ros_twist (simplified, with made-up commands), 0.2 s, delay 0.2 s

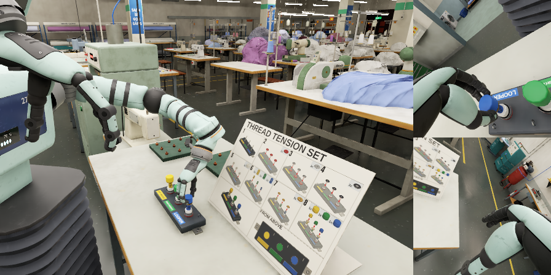R 467 -310 1225, 0 0 -100, 100 0 0, 81, tips 13 -10 103, 18 89 104, 3 90 105. L 504 88 883, -1 -1 -100, 39 92 -1, 23, tips 12 -22 104, 20 -57 105, 5 -57 105. Base. Camera 664 -575 1336, -14 92 -37, 99 15 -1

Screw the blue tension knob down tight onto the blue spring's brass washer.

right_twist: {linear: {x: 0.000, y: 0.000, z: 0.000}, angular: {x: 0.00, y: 0.00, z: 0.00}}
right_gripper: {position: 0.081}
right_thumb: {thumb_x: 0.000, thumb_y: 0.000, thumb_z: 0.000}
right_index: {index_x: 0.000, index_y: 0.000, index_z: 0.000}
right_middle: {middle_x: 0.000, middle_y: 0.000, middle_z: 0.000}
left_twist: {linear: {x: 0.005, y: 0.000, z: -0.005}, angular: {x: 0.04, y: -0.02, z: 1.87}}
left_gripper: {position: 0.026}
left_thumb: {thumb_x: 0.000, thumb_y: 0.000, thumb_z: 0.000}
left_index: {index_x: 0.000, index_y: 0.000, index_z: 0.000}
left_middle: {middle_x: 0.000, middle_y: 0.000, middle_z: 0.000}
cmd_vel: {linear: {x: 0.000, y: 0.000}, angular: {z: 0.00}}
